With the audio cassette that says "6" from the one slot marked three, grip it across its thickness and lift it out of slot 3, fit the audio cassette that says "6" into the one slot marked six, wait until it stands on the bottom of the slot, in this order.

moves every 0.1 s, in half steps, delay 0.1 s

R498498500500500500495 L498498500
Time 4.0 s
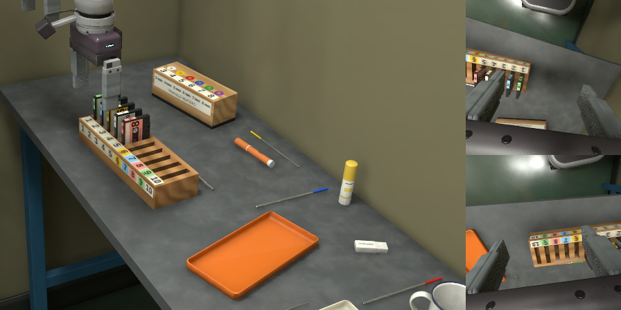C531 R451663565500600500438500578094e419544554 L413652627500600500438500578094e365545621

R497500508
R498504522500500500484
R500512544
R502518568500502500485
R505522589
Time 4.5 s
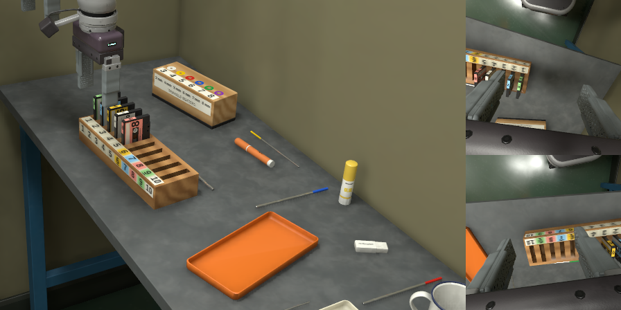C531 R451665571500600500438500579063e420546557 L413652627500600500438500578094e365545621

R506526601502502500485
R506528605
R505528607502502498485
R506528605
R506530603502500500490
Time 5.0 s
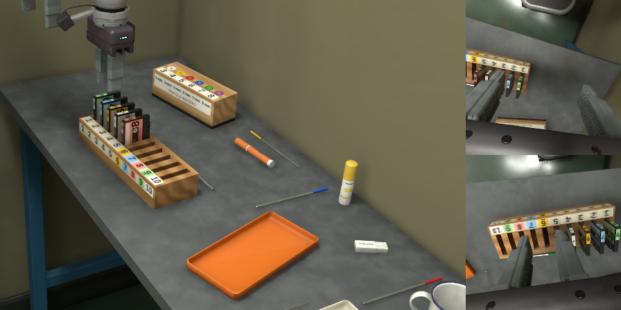C531 R454673600500600499440501580031e426556577 L413652628500600500438500578094e365545621

R504536597502500500500
R505544587
R504554571502502498500
R502562552
R499556534
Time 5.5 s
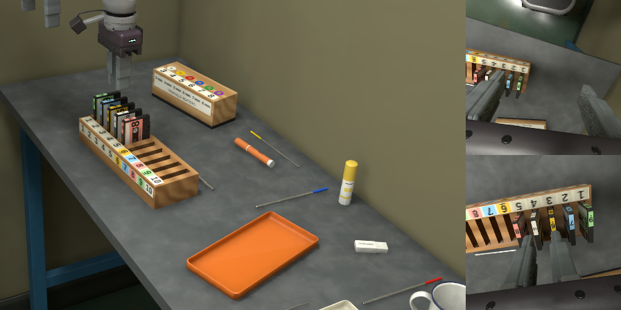C531 R455684620500600498440501580021e429568590 L413652628500600500438500578094e365545621

R499542516
R500524504
hold
R500500500502500500500
hold
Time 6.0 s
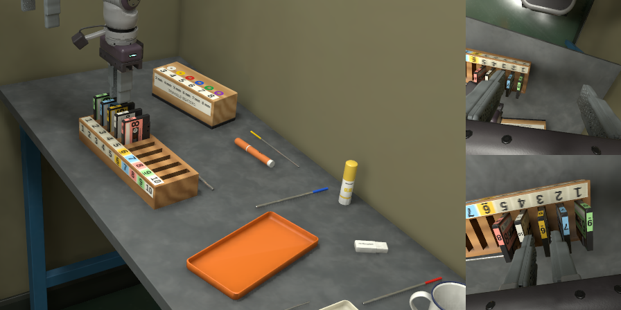C531 R455692623500600499440501580021e431576595 L413652628500600500438500578094e365545621

hold
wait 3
R496496498
hold
hold
hold
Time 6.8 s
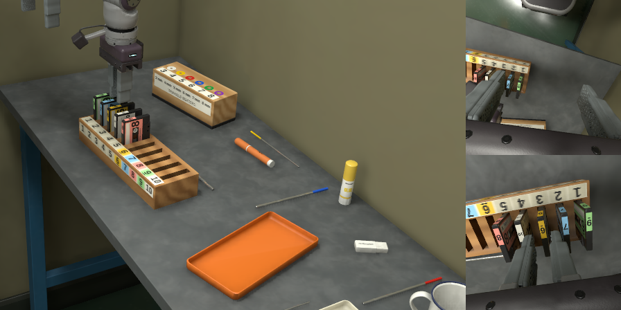C531 R455692623500600500440500580021e431576595 L413652628500600500438500578094e365545621

R500508500
R502520502502502500500
R502532502
R500538500
R498536500
R498526500500500498500
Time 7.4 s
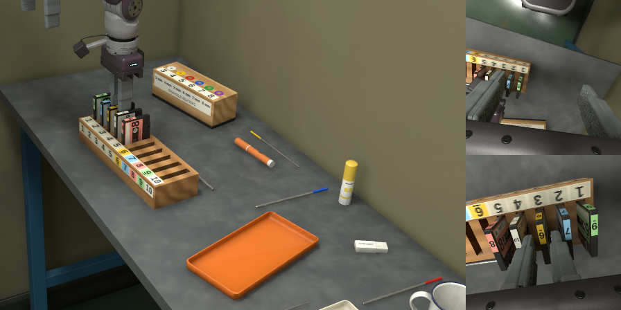C531 R456698623500600500441499581021e433581596 L413652628500600500438500578094e365545621

R496514498
hold
hold
R500498500500500500479
hold
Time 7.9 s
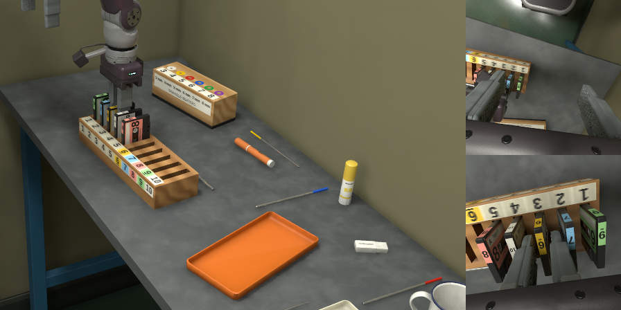C531 R456702623500600500441500581021e433584597 L413652628500600500438500578094e365545621

hold
hold
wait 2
R498484498
R498468500
R498444500
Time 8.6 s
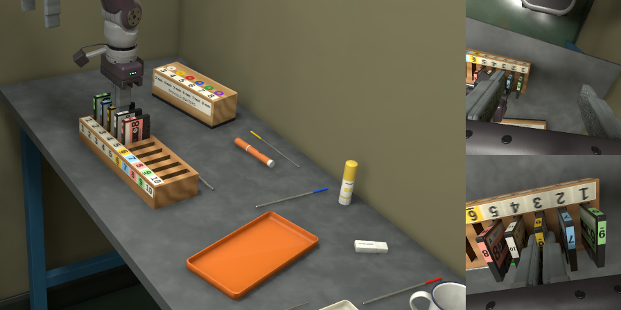C531 R456701623500600500441500581008e433583597 L413652628500600500438500578094e365545621

R498424498
R498408498
R500404496
R516416477
R532434454
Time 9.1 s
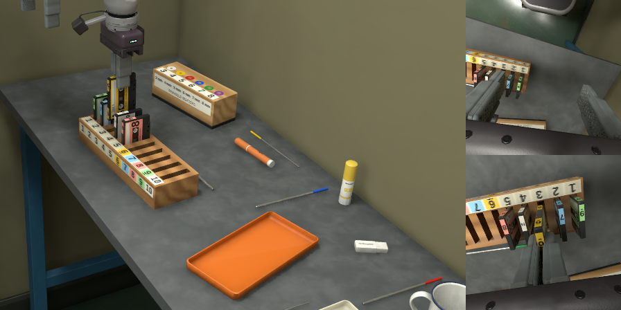C531 R456682623501600501441500581008e428569591 L413652628500600500438500578094e365545621

R547462436
R554490426
R548520434
R536542451
R518554471
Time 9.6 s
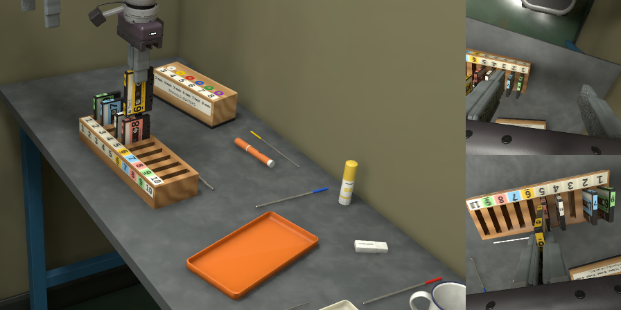C531 R467675608500600501441499581008e433563580 L413652627500600500438500578094e365545621

R505558488
R500548498
R498534500
R498516500
hold
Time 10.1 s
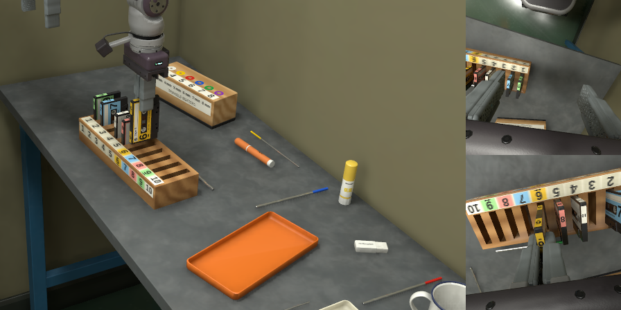C531 R470688605500600500441500581008e439572582 L413652628500600500438500578094e365545621

hold
hold
R498502500
R498506500
R496510500
R496512500
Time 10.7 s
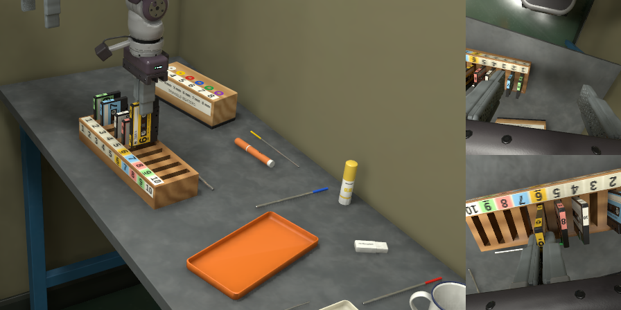C531 R470690605500600500441500581008e440573583 L413652627500600500438500578094e365545621

R498516498
R498520498
R498520500
R498514500
R498508500
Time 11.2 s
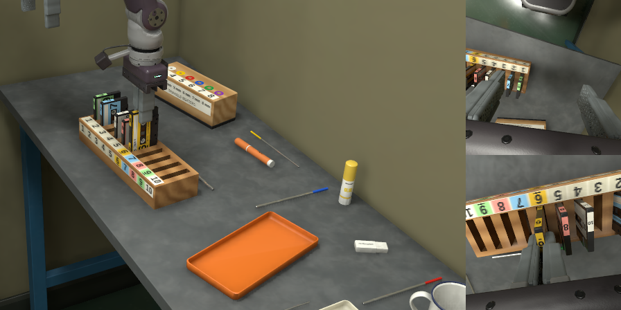C531 R470695605500600500441500581008e441577584 L413652627500600500438500578094e365545621

hold
hold
hold
R498508500
R498520500
R498526498
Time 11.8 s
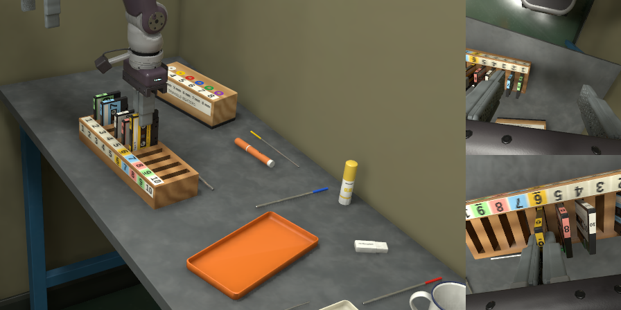C531 R470696605500600500441500581008e442578584 L413652627500600500438500578094e365545621

R498524498
R498516500
R496510500
hold
hold
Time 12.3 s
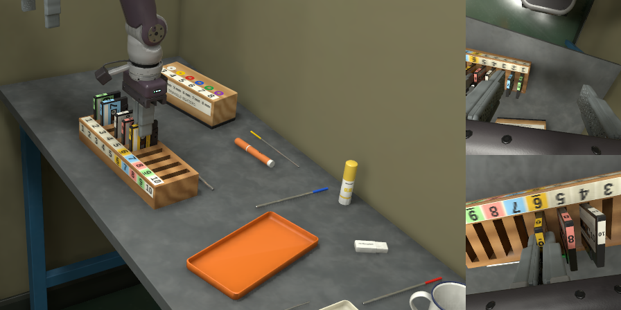C531 R469702604500600500441500581008e443583585 L413652627500600500438500578094e365545621

hold
R500498500500500500515
R500498500500500500513
R498498500
hold
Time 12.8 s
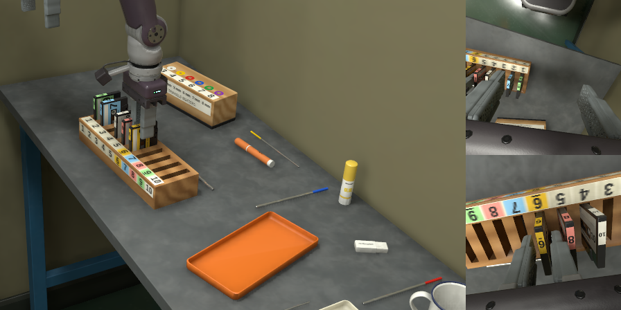C531 R470702604500600500441500581023e443583585 L413652628500600500438500578094e365545621

R498496500
R498486500
R498474500
R498454500
R498436498
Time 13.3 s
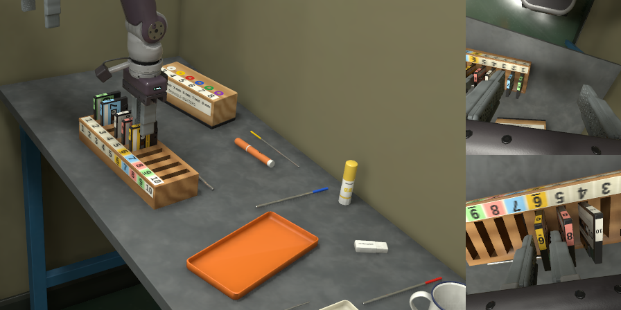C531 R470700605500600500441500581021e443581585 L413652628500600500438500578094e365545621

R498424500
R496422500500500500540
R498424500500500500540
R498428500500500500540
R498446498500500502537
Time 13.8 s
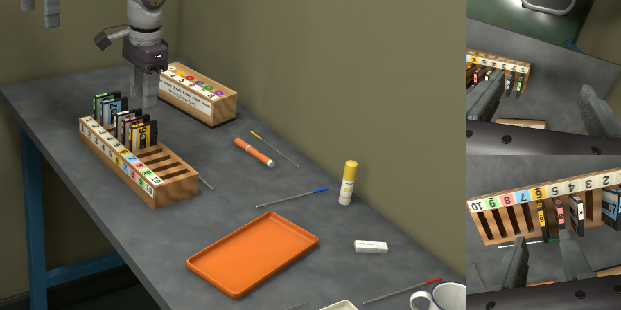C531 R470681605501600501441500581057e437567580 L413652627500600500438500578094e365545621

R498464500
R498484500
R498494500
hold
hold
